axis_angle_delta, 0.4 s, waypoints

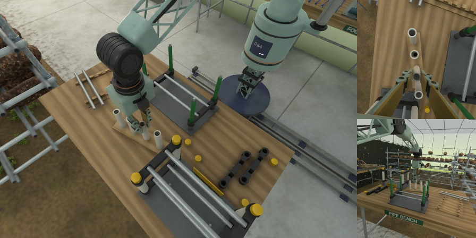R 1081 -42 144, 0 0 -100, -100 0 0, 27. Camera 1248 312 777, -39 -36 -85, -69 72 1

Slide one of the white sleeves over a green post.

position: -2.2 1.3 10.7; gripper: 0.0
